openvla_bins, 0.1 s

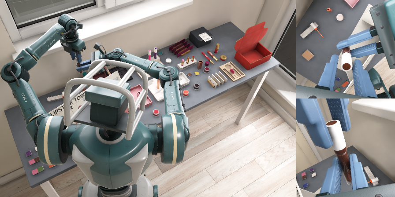R -344 -156 1404, -96 25 15, -11 -80 60, 16. L -344 -192 1353, -2 61 79, 85 43 -31, 26. Base. Camera 1366, 2 -60 -80

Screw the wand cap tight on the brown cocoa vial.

128 128 128 128 128 128 1 128 128 128 129 106 100 60 128 128 128
